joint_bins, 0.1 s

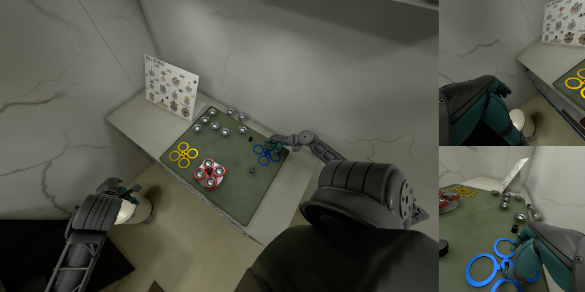R joints -51 25 39 101 87 -46 -34, 218 -524 892, 6 34 -94, 98 -19 0, 22, tips 15 21 124, 15 73 125, 6 43 74, -10 40 66. L joints 49 37 -61 115 28 -87 63, 526 102 1107, 0 0 -100, -100 0 0, 96, tips 15 12 123, 21 -106 124, 4 -106 125, -13 -107 122. Torso joints 528. Base. Camera 201 -48 1673, 29 -35 -89, -76 -65 0

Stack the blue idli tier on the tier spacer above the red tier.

130 128 126 124 128 129 125 58 128 128 128 128 128 128 128 128 128 128 128 128 128 128 128 128 128 128 128 255 128 128 128 128 128 128 128 128 128 128 128 128 128 128 128 128
